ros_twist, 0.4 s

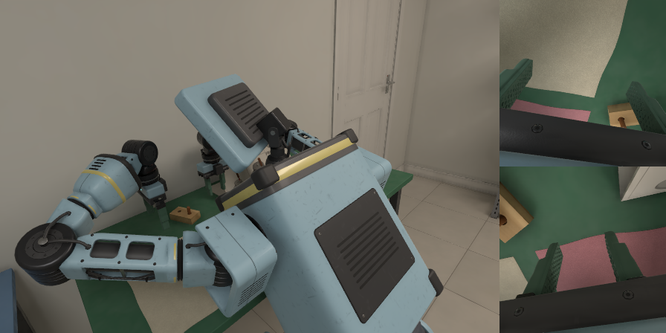R 508 1 898, 0 0 -100, 1 -100 0, 50. L 412 273 950, 0 0 -100, 100 -3 0, 110. Base. Camera -332 488 1395, 72 -57 -40, -65 -76 -9

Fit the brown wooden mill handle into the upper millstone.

right_twist: {linear: {x: 0.000, y: 0.000, z: 0.000}, angular: {x: 0.00, y: 0.00, z: 0.00}}
right_gripper: {position: 0.050}
left_twist: {linear: {x: 0.000, y: 0.000, z: 0.000}, angular: {x: 0.00, y: 0.00, z: 0.00}}
left_gripper: {position: 0.110}
cmd_vel: {linear: {x: 0.009, y: 0.039}, angular: {z: 0.000}}
